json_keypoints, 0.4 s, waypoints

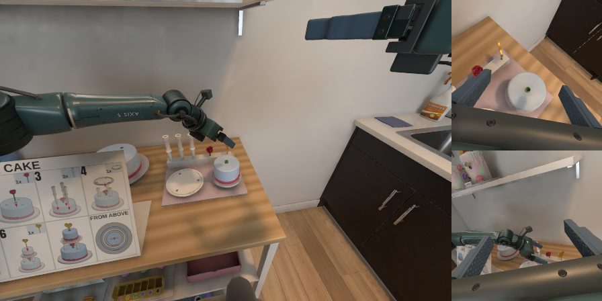R 421 -130 521, 71 70 -7, 70 -71 -4, 110. L 619 61 212, 50 -45 -74, -67 -74 0, 105. Base. Camera 116 6 529, 80 6 -59, 7 -100 0
{"right": {"points": [335.9, -214.4, 529.5, 374.9, -83.8, 523.5, 466.4, -176.0, 518.8]}, "left": {"points": [558.6, 115.8, 300.6, 576.4, 15.2, 211.9, 660.8, 107.5, 212.2]}, "base": [0.0, 0.0, 0.000]}

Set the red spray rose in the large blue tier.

{"right": {"points": [336.3, -214.4, 529.4, 375.2, -83.8, 523.4, 466.8, -176.0, 518.6]}, "left": {"points": [568.3, 111.6, 281.7, 624.0, 45.7, 191.6, 654.3, 106.7, 191.4]}, "base": [0.0, -0.1, 0.000]}
